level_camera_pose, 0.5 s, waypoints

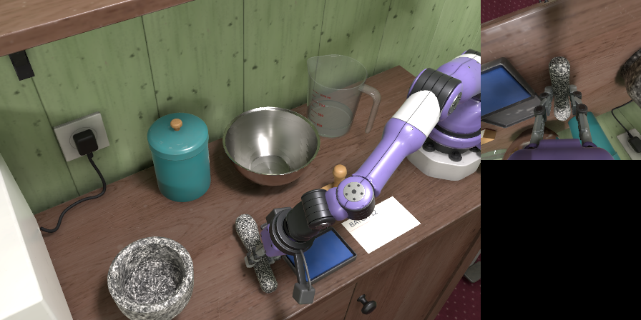R 31 713 437, -34 92 20, -91 -27 -32, 26. Camera 737, 0 73 68, 100 1 0
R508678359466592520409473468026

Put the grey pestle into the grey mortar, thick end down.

R507673359465593516409470472000
